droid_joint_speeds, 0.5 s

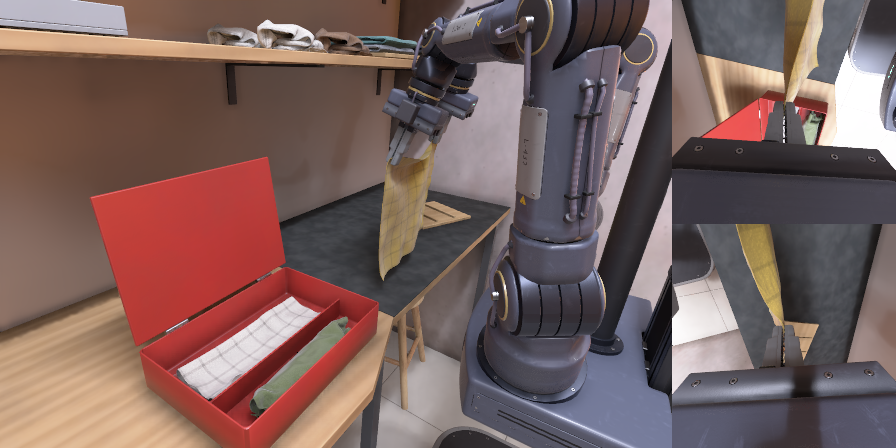R joints 14 -3 45 98 -31 84 -52, 377 -185 323, 29 -15 -94, 95 -8 31, 2. L joints -63 14 -16 93 -28 81 -42, 379 39 309, 32 11 -94, -95 5 -32, 2. Torso joints 442. Base. Camera 56 736 471, 51 -77 -38, -83 -56 2

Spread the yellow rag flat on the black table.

[0.02, -0.10, -0.08, 0.08, 0.03, -0.13, -0.26, 1.00, -0.05, 0.07, 0.02, -0.08, -0.09, 0.13, 0.03, 1.00, 0.000, 0.000, 0.000, 0.000]
